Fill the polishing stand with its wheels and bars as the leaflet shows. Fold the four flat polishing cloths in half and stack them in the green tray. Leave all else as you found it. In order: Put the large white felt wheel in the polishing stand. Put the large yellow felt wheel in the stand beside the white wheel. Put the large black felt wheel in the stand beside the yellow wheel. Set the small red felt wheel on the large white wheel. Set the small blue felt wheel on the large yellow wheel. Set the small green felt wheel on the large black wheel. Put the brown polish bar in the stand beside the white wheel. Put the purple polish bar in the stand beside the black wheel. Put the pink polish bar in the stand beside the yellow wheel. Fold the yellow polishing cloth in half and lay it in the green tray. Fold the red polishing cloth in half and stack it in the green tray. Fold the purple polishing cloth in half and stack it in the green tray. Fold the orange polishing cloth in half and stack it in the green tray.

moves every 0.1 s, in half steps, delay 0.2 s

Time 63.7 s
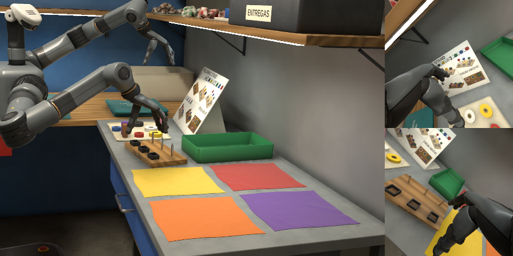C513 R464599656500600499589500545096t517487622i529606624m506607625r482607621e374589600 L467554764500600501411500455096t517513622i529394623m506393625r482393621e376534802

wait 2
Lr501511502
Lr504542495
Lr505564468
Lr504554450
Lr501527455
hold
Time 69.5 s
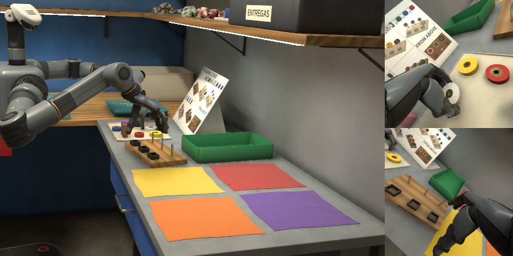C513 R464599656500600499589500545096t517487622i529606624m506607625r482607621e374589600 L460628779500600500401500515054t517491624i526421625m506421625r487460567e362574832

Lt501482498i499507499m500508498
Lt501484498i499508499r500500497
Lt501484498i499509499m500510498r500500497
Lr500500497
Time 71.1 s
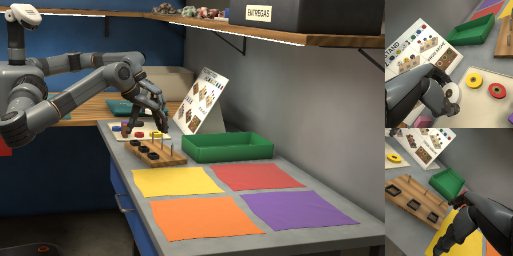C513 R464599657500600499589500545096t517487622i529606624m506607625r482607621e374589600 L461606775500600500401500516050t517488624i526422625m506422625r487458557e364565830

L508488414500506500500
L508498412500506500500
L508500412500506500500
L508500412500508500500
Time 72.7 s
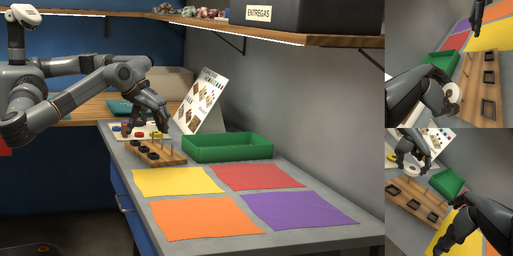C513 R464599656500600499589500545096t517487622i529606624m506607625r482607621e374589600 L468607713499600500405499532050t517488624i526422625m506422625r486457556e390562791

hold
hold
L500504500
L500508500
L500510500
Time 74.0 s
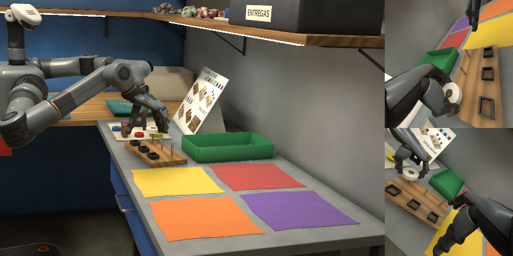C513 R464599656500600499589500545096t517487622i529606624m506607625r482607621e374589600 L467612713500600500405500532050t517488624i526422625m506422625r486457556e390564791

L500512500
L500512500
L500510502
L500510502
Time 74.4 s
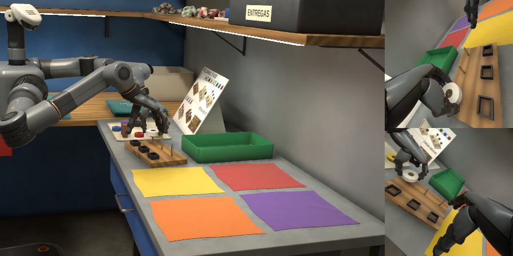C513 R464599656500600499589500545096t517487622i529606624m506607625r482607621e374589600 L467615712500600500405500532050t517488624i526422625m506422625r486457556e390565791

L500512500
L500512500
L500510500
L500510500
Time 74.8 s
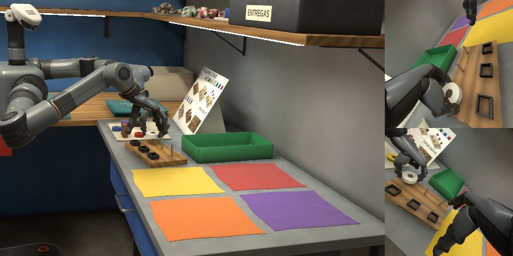C513 R464599656500600499589500545096t517487622i529606624m506607625r482607621e374589600 L467617712500600500405500532050t517488624i526422625m506422625r486457556e390566791

L500512500
L500512502
L500510502
L500510500
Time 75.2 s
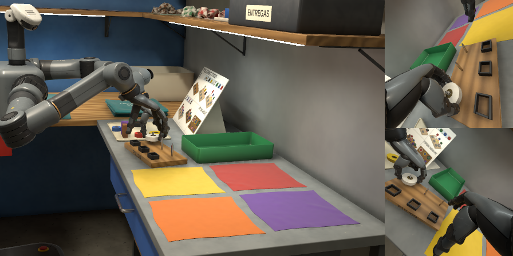C513 R464599656500600499589500545096t517487622i529606624m506607625r482607621e374589600 L467620712500600500405500532050t517488624i526422625m506422625r486457556e390567791

L500512500
L500512500
L500512500
L500510500
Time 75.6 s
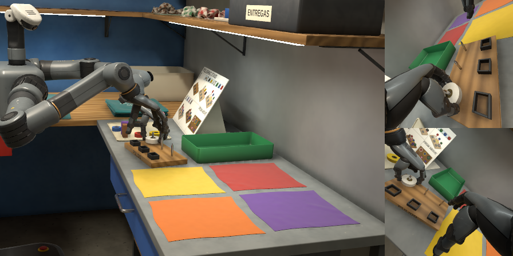C513 R464599656500600499589500545096t517487622i529606624m506607625r482607621e374589600 L467622712500600500405500532050t517488624i526422625m506422625r486457556e391568791

L500506500
L500500500
hold
hold
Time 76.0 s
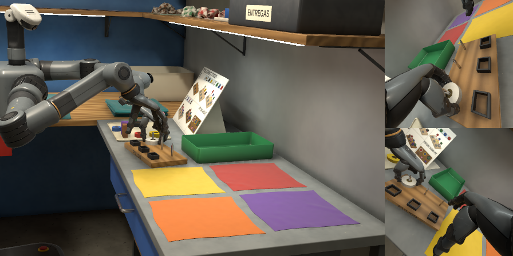C513 R464599656500600499589500545096t517487622i529606624m506607625r482607621e374589600 L467624712500600500405500532050t517488624i526422625m506422625r486457556e391569791

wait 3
Lt501491499i500504499m500505499
Lt501500500i500501500m500501500
Lt500501500i500499500m500499500
Lt500501500i500498500m500498500
Lt500501500i500497500m500497500
Lt500502500i500497500m500497500
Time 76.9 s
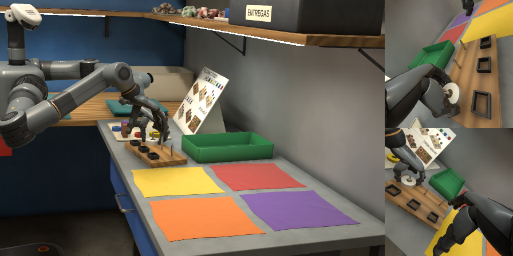C513 R464599656500600499589500545096t517487622i529606624m506607625r482607621e374589600 L467624712500600500405500532052t517490623i526421625m506421625r486457556e391569791

Lt500506500i501493500m500492500r500501504
Lt500504500m500491500r500501505
Lt500502500m500491500r500501505
Lt500499500r500501505
Lr500501505
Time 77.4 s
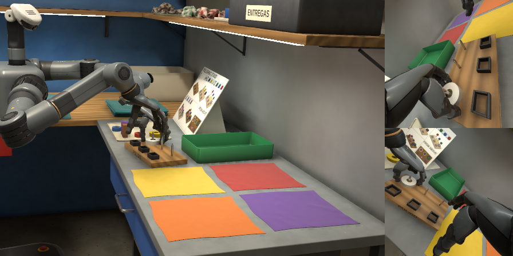C513 R464599656500600499589500545096t517487622i529606624m506607625r482607621e374589600 L467624712500600500405500532062t517494624i527416625m506416625r487458558e391569791

Lm500499500r500501504
Lm500501500r500501503
Lm500502500
Lm500503500r500500501
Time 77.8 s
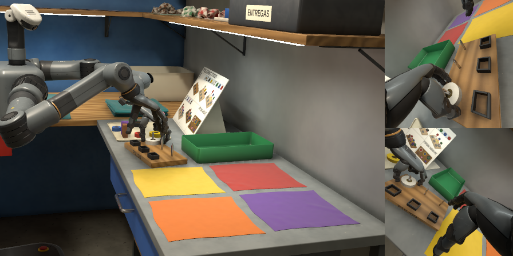C513 R464599656500600499589500545096t517487622i529606624m506607625r482607621e374589600 L467624712500600500405500532066t517494624i527413624m506409624r487459565e391569791

Lm500503500
Rr501492501 Lm500503500
Rr503463497
Rr505437472
Rr504445451
Rr502470454
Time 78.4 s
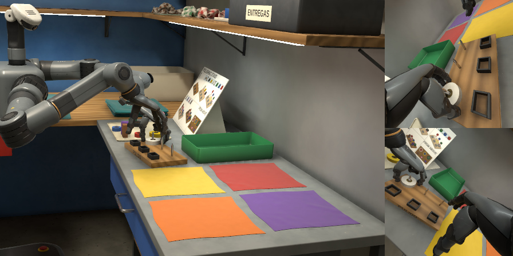C513 R464599656500600499589500545096t517487622i529606624m506607625r483595622e374589600 L467624712500600500405500532064t517494624i527413624m506413624r487460567e391569791

Rr500493473
hold
Rr500500494
Rt500505502i499495501m500495500 L500488502
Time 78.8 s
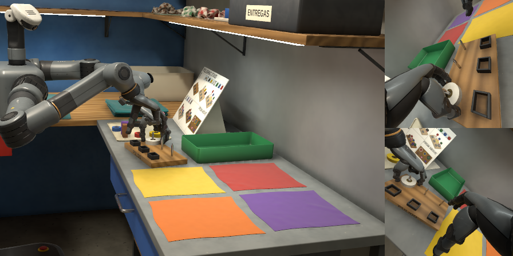C513 R464599656500600499589500545096t517487622i529606624m506607625r487540573e374589600 L467624712500600500405500532064t517494624i527413624m506413624r487460567e391569791

Rt500511502i499489501m500489500 L500468500
Rt500511502i499489501m500488500 L498440504
Rm500489500 L493416509502498500500m500499500
Rt500503500i500495500m500495500 L483408522502496500500
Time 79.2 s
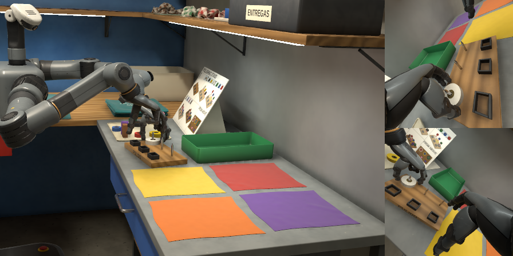C513 R464599656500600499589500545093t517491623i528600625m506602625r487540567e374589600 L467621712500600500405500532064t517494624i527413624m506413624r487460567e390567791

Rt500502500m500496500 L471416539500494500500
Rt500502500 L461432560500490500500
Rt500503500 L453454575500486500500
Rt500502500i500498500m500498500 L448470582500486502500
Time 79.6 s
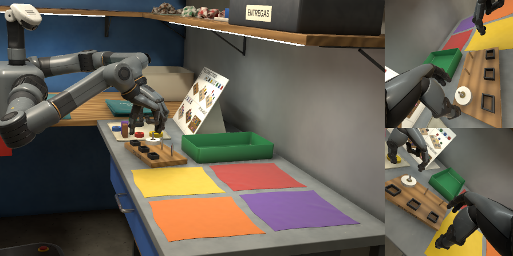C513 R464599656500600500589500545076t517499624i528592625m506592625r487540567e374589600 L464602717500600500404500529065t517494624i527413624m506412624r487460567e388558796

Rt500511501i500494501m500494500r500500498 L444480584500486502500
Rt500501500i500500499m500501500r500501500e504512502 L456490565500488502500
Rt500506500i500497500m500497500r500500499e515534510 L478498532
Rt500496499i500503500m500503500r500500501e524548517
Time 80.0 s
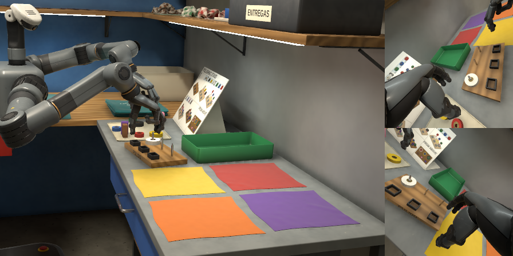C513 R464599656500600499589500545070t517503624i527589625m506589625r487540567e374589600 L453594734501600500402501519065t517494624i527413624m506412624r487460567e378553813

Ri500502500m500502500e524552519 L502502498
R500502500e525552523 L502500500
Re527554527
R500500504e529548528 L495498507500498500500
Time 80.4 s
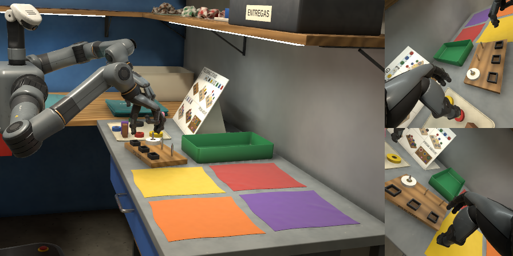C513 R464599656500600500589500545069t517505624i527590625m506590625r487540566e378598603 L450594738500600500401500517065t517494624i527413624m506412624r487460567e375553816

R504498519500496500500e528522517 L476494535500494500500
R508494537500494502500e530492506 L456486567500488500500
R511486562500490500500 L443482586500486500500
R513484580500486498500 L443484590500484500500
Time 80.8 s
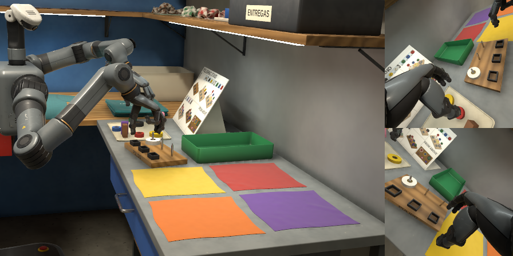C513 R465599658500600500589500546071t517503624i528590625m506591625r487540567e384607608 L448594741500600500401500515065t517494624i527413624m506412624r487460567e373552818

R514486586500486500500 L445484586502484500500
R514488586502486500500 L446484584502486502500
R512490586502488500500 L444486584500486502500
R507492590502488498500 L441486586500484502500
